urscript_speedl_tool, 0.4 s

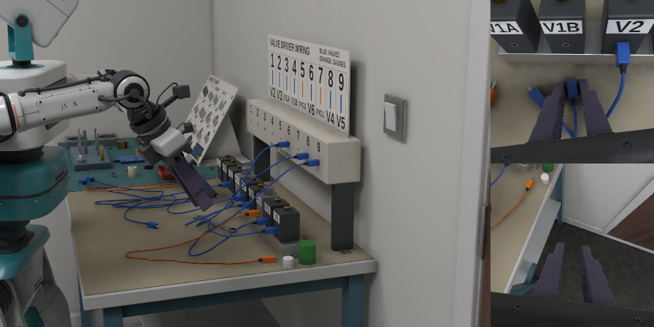R -91 405 1329, 45 86 23, 47 0 -88, 23. L -118 607 2085, 57 77 29, 45 0 -89, 23. Base. Camera 626, 0 24 97, 100 2 0

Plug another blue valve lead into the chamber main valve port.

speedl(in_tool([0.000, 0.000, 0.000, 0.00, 0.00, 0.00]), a=5) # right
rq_move(209) # right
speedl(in_tool([-0.004, 0.001, 0.000, -0.02, 0.00, 0.02]), a=5) # left
rq_move(255) # left
set_base([0.000, 0.000, 0.000])
